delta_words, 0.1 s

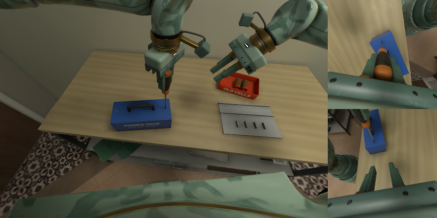R 177 295 330, -65 76 -6, -9 0 100, 30. L 5 289 284, -1 100 0, -58 -1 -81, 29. Base. Camera 524, 0 84 54, 100 0 0

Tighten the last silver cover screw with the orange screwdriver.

R away 1 L right 1 down 5 away 1 cw 28 close 29 B500500500
